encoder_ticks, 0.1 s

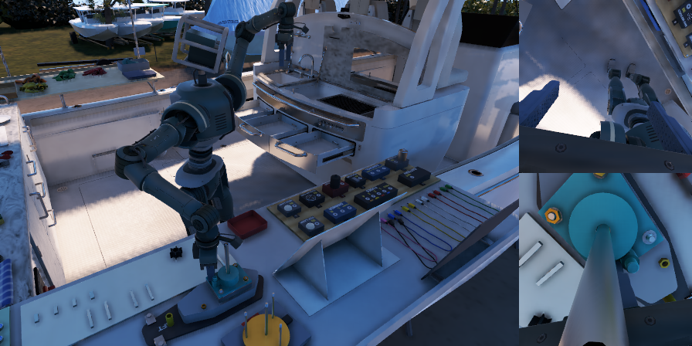R joints 56 95 -73 83 -85 73 -36, 325 -618 92, 0 0 -100, 41 -91 0, 18. L joints -1 142 37 92 -32 109 -148, 312 276 536, 0 0 -100, 0 -100 0, 110. Torso joints 504. Base. Camera 689 -1257 865, -27 82 -51, 95 31 0
2681,3125,1214,2995,1077,2878,1640,18,2038,3658,2469,3098,1679,3291,360,110,504,0,0,2048

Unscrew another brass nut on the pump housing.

2667,3126,1226,2997,1079,2874,1954,27,2038,3658,2469,3098,1679,3291,360,110,504,0,0,2048
